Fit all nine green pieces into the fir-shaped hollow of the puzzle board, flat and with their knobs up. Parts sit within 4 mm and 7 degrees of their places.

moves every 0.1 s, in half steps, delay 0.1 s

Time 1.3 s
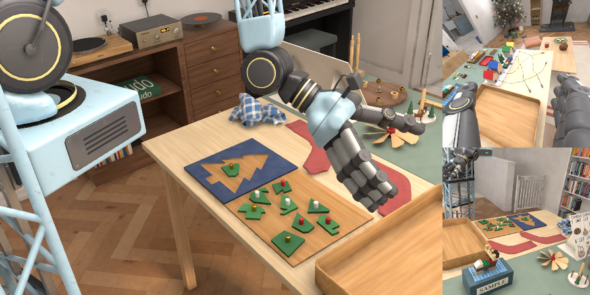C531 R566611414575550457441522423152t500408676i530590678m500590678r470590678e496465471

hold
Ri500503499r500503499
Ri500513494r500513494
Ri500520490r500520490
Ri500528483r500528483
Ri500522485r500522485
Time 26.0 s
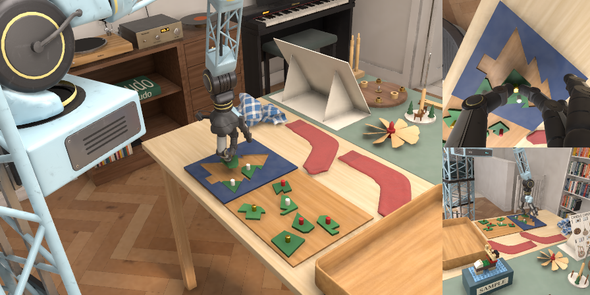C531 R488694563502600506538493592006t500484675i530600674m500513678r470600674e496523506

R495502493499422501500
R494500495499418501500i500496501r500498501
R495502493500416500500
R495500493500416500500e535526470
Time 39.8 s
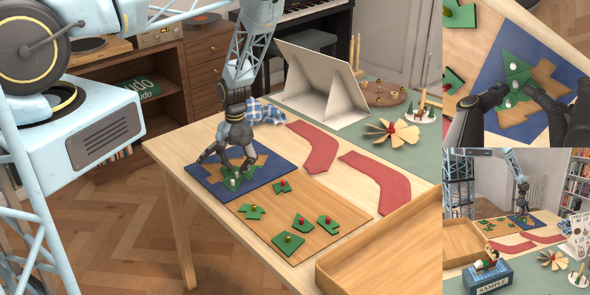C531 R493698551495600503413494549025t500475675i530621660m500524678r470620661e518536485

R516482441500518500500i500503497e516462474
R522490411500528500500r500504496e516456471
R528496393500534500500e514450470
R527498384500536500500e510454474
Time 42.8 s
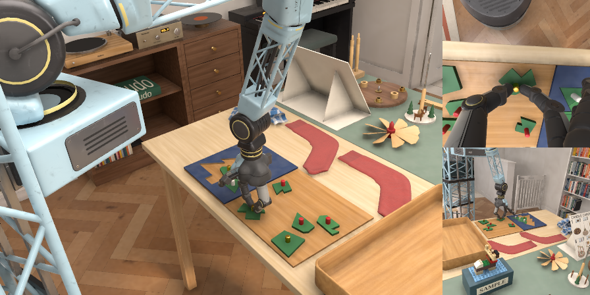C531 R504703507498600506445494584010t500482676i530624657m500516678r470624657e529527466

Rt500525487i500492506m500463477r500493506
R500492500t500525488i500492506m500462478r500492506
R500484500i500492506r500492506
R500474500i500492505r500492506
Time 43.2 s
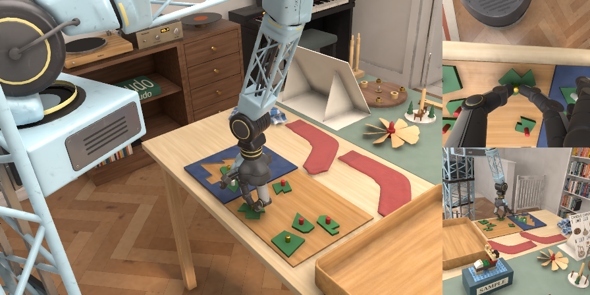C531 R504703506498600506445494584006t500484675i530616664m500514677r470617664e529526466

R499466501i500492505r500492505
R493464510500506503500i500492505r500492505
R483468528499514501500i500492505r500493504
R470480554500526500500i500492505r500493504
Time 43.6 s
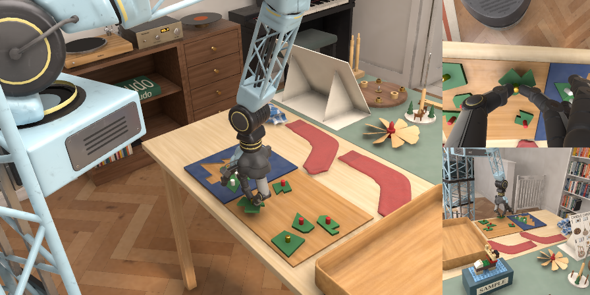C531 R504696507497600506447494584006t500484675i530606670m500514677r470607671e528520466

R453492579500536500500i500491504
R442500593500546500500e483530539
R439500602500548500500i500496502r500497501e475534551
R438500603500550500500e470538557
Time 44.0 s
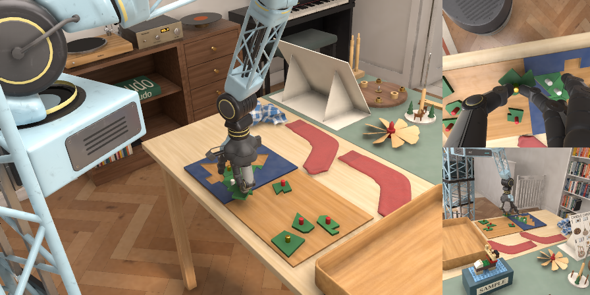C531 R495694521498600506468494595006t500484675i530596675m500514677r470600674e525522473

R437500605500550500500r500497501e464534560
R439504599500548500500r500496501e462538560
R446506592501544499500e463532553
R456512571501534499500
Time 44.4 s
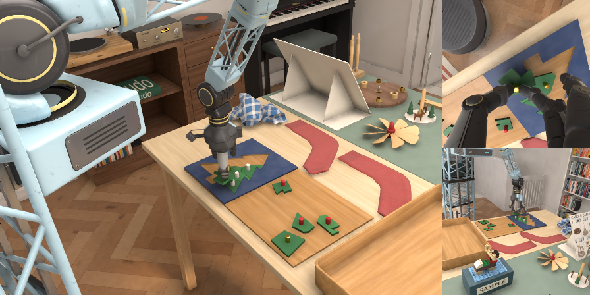C531 R483694542500600505503495600006t500484675i530595676m500514677r470596676e518529485

R472522545501522499500
R488524522
R497522506501504501500
R499514501
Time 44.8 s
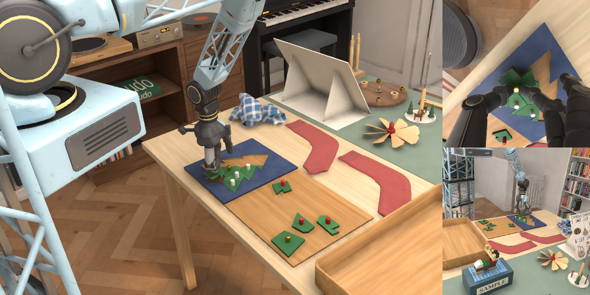C531 R476698553502600505521495598006t500484675i530595676m500514677r470594676e512536492

hold
R500502500
hold
hold
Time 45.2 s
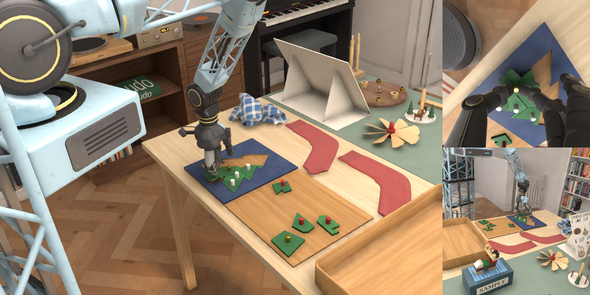C531 R476700553501600505522495597006t500484675i530595676m500514677r470594676e512537493

hold
R503502500495500509500
R506504503492502517500
R507508504492502517500
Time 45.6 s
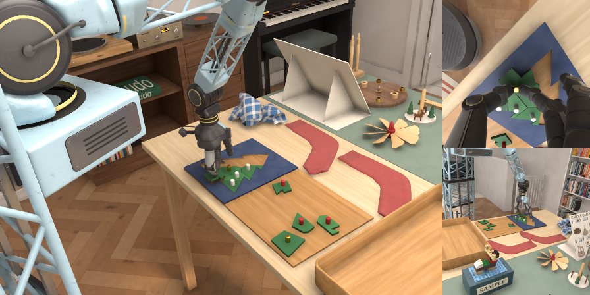C531 R476700553499600504522496598006t500484675i530595676m500514677r470594676e513538492

R504510504495500512500
R500508500497500506500
R503504500
R503504497504500493500
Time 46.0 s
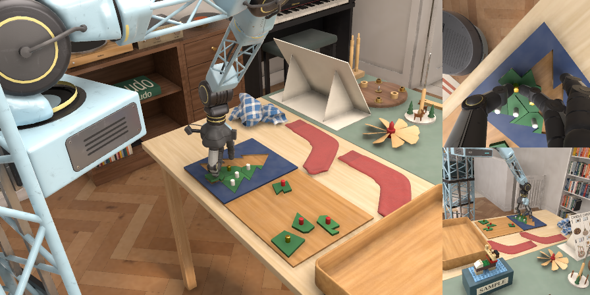C531 R477702554491600500523502597006t500484675i530595676m500514677r470594676e517544487

R498504496509500487500
R491506498511500483500
R493506496509500484500
R496504496507500490500
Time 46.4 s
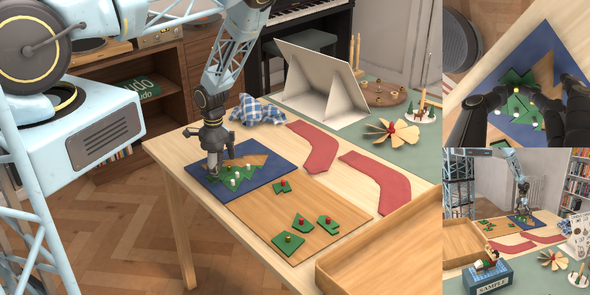C531 R477703553498600505523496597006t500484675i530595676m500514677r470594676e513540492

hold
hold
hold
Rt500513495m500479491
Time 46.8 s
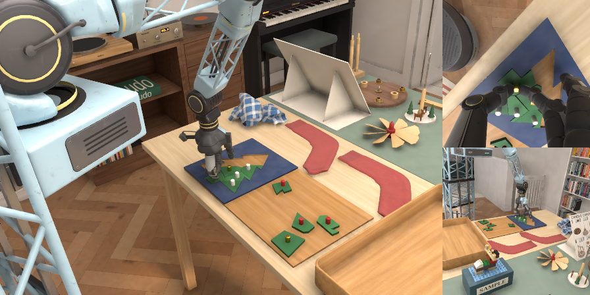C531 R476703553502600508523492597006t500484675i530595676m500514677r470594676e510537495

Rt500501500m500499500
Rt500499500m500501500
hold
Rt500499499m500500499
Ri500502499m500500499r500502499
Rt500498500m500502500
Rt500498500m500502500
R500496500t500496500m500503500
R500488500t500494500i500514492m500505500r500514493
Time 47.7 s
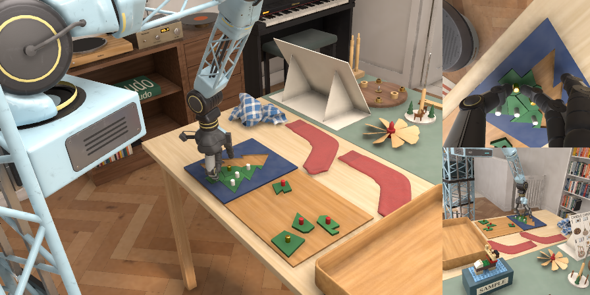C531 R476703553502600508522492597014t500480675i530596676m500518678r470596675e510538495

R500476500t500495501i500519489r500520489
R501466499i500519488m500504501r500517490
R507464490499504501500i500515489r500516489
R516470474499512501500i500510492r500511492e519472477
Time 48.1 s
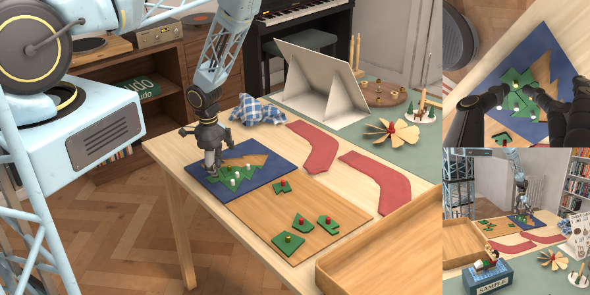C531 R476698553502600508523492597024t500475676i530615665m500523678r470614665e510534494

R530482449500524500500t500499500i500507494m500501500r500508494e531478463
R546490423500536500500r500503497e539482452
R555498404499542501500i500502498e548482436
R559500397499546501500r500502498e552492428
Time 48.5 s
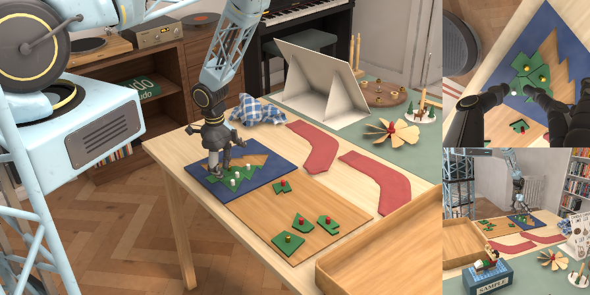C531 R484695541503600507541492591026t500474676i530624658m500524678r470622659e516528488

R560500395499546501500r500504496e554494420
R561498398499546501500e555496410
R559502397499546501500
R561500398499548499500r500503497
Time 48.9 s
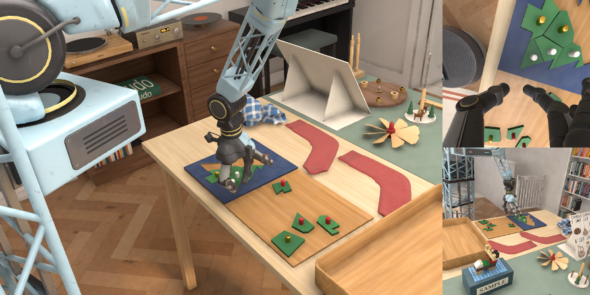C531 R496695520504600505568493573026t500474676i530624657m500524678r470622660e527527471

R559500397499546499500
R559500397499546501500
R559500397499546501500
R560500395499546501500r500503497
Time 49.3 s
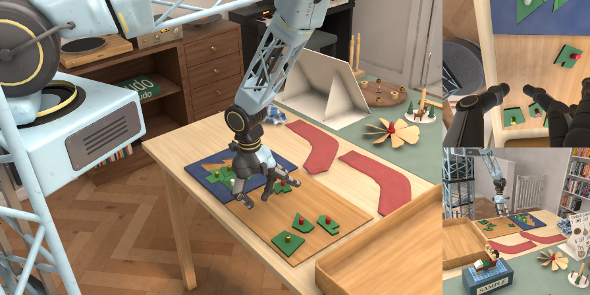C531 R509695499505600503588494546026t500474676i530624657m500524678r470621660e536526450

R559502400500546500500
R557502403500544500500
R547504416500538500500r500503497
R534510439500528500500
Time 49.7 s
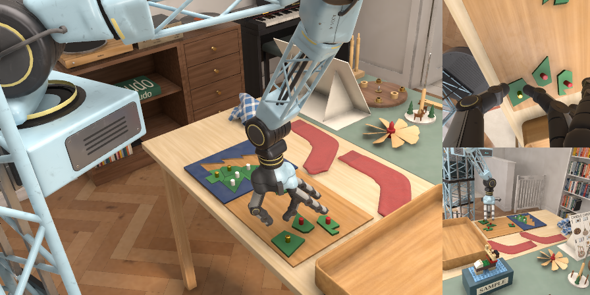C531 R521695478505600501599494516026t500474676i530624657m500524678r470620661e542526427

R520514467500516500500
R509512487r500503497
R503508497
R500504500r500503497
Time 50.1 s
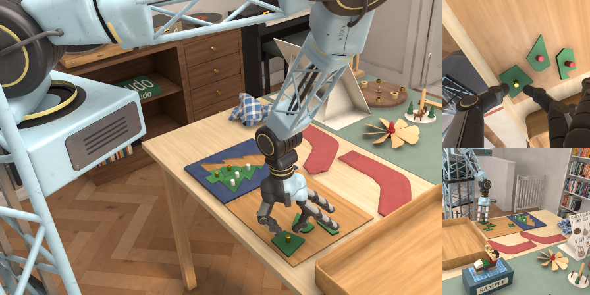C531 R525697472505600501600495506026t500474676i530624657m500524678r470618663e543528418

Rr500503497
hold
hold
R501506499
R504514496r500506495
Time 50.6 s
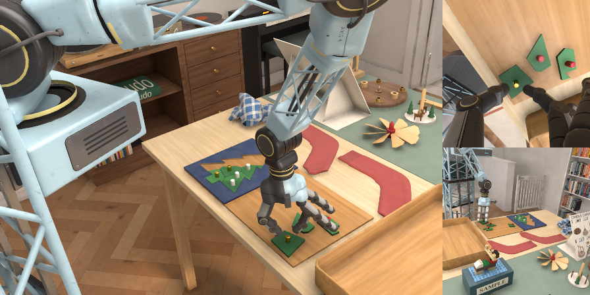C531 R525698472505600501600494506026t500474676i530624657m500524678r470616665e543528418

R504522496
R501524499t500501500m500498500r500509492
R500520500t500505500m500494500
R500514500
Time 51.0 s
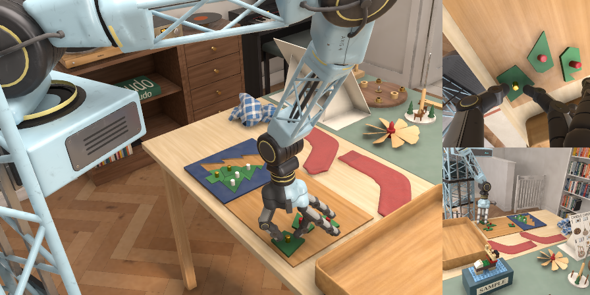C531 R525702471505600501600495506025t500474676i530624657m500523678r470619662e544532418

Rm500494500
Rt500505500m500494500
R500500500m500494500
Rt500504500m500494500
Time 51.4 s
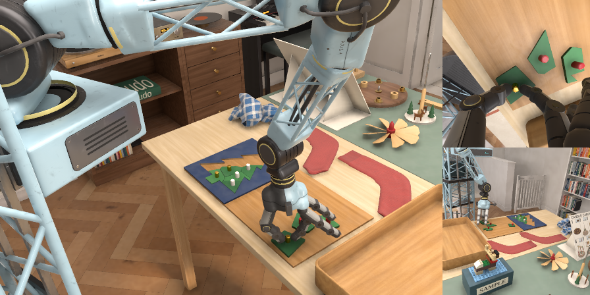C531 R525703471505600501600494506012t500480676i530624657m500516678r470620661e544534418

Rt500504499m500493497r500504496
Rt500513494i500496504m500478489r500501499
Rt500523489i500493506m500465480r500497502
R500498500t500526487i500493506m500462477r500494505
R500494500i500492506m500462477r500494505
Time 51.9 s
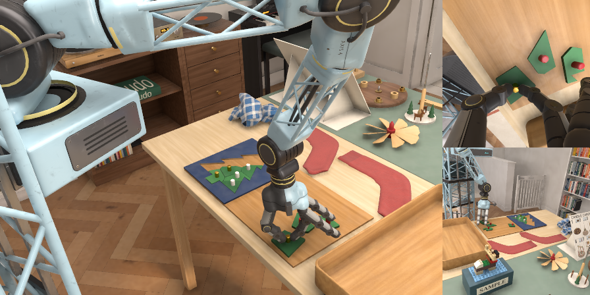C531 R525704471505600501600495506007t500482675i530621660m500513678r470618663e544534418

R500488500i500492506r500496503
R500480500i500492506r500496502
R500468500i500492505r500497502
R500460506499496499500i500492505r500497502
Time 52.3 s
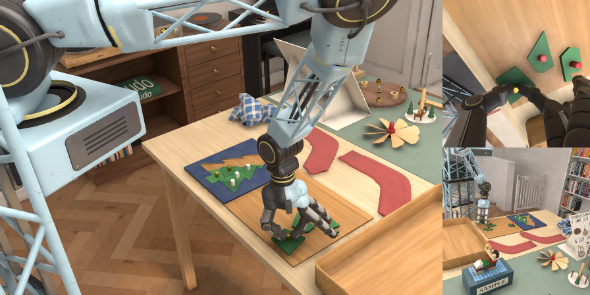C531 R525701471505600501600494506007t500483675i530612667m500513678r470610669e544532418

R498464523500486500500i500492505r500494503
R494474546500472500500i500492505r500496502
R489486577500454500500i500493504r500497502
R486494601499438501500i500496502r500495502
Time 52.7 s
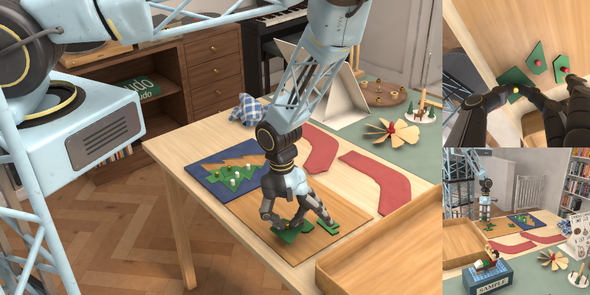C531 R525694476506600502599494516007t500483675i530603673m500513678r470604672e542524423

R487498618499430501500
R485498620500428500500i500499500r500497501
R486500610500432500500i500498500r500496502e460492612
R488498602500436500500i500498501r500495502e464498589
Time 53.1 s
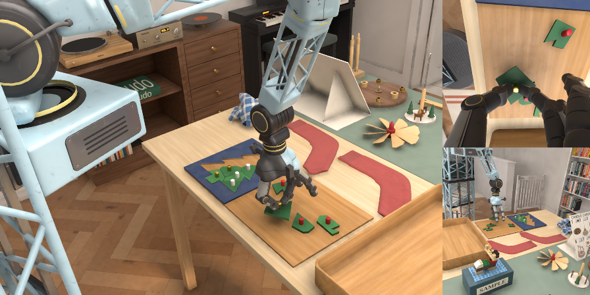C531 R522694498504600504581495559007t500483675i530598675m500513678r470599674e536520449

R489500595500440500500i500497501e469506572
R489500593500440500500e478512551
R489500593500440500500e487526535
R487500597500440500500e498542517
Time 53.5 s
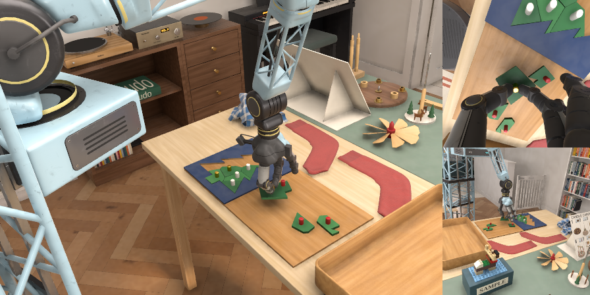C531 R519694518502600505548495588007t500483675i530595676m500513678r470594676e529521465

R487500597503440500500e501546511
R487500600503438500500e495550520
R488498602503436500500e491548524
R485500605500434500500e485556535
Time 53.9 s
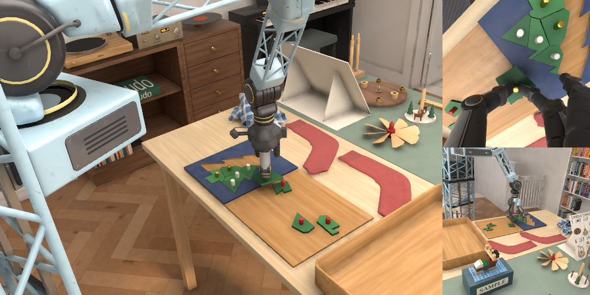C531 R517694538500600506507494600007t500483675i530594676m500513678r470594676e529530468

R485502608500432500500e482560538
R485502608500432500500
R488502605503434500500
R487508594503440500500
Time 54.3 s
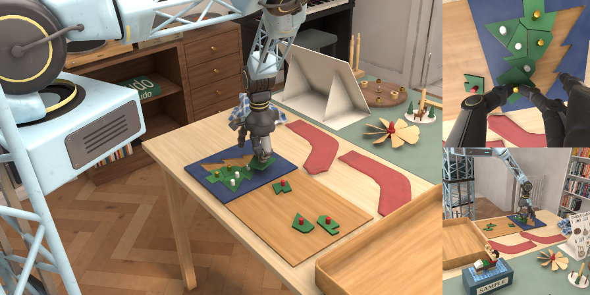C531 R514694560497600504461495592007t500483675i530594676m500513678r470594676e525543476

R492516568503458500500e473554535
R495524538501476499500e481544521
R499524516501490499500
R500516506
